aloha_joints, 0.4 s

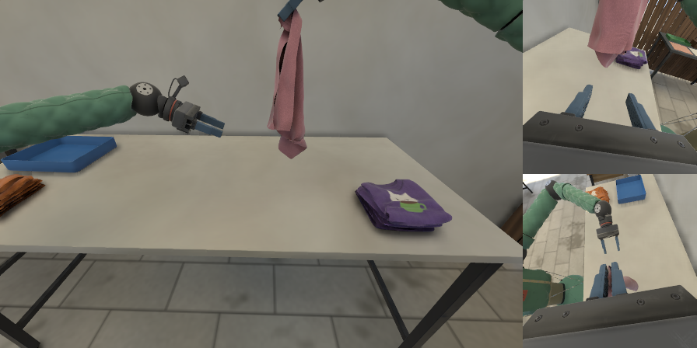R joints 117 39 -82 85 -43 80 -35, 771 -81 499, -1 71 -71, 100 2 0, 8. L joints 101 54 -93 106 147 -46 -57, 763 100 222, 2 -91 -42, -100 -2 0, 61. Torso joints 461. Base. Camera 152 -3 442, 85 -3 -53, -4 -100 0
[1.767, 0.940, -1.624, 1.846, 2.569, -0.798, -0.987, 0.55, 2.049, 0.681, -1.427, 1.475, -0.746, 1.392, -0.613, 0.07, 0.461, 0.000, 0.000, 0.000]

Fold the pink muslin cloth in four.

[1.669, 0.918, -1.521, 1.842, 2.577, -0.757, -1.006, 0.55, 2.049, 0.683, -1.427, 1.478, -0.746, 1.391, -0.612, 0.05, 0.462, 0.000, 0.000, 0.000]
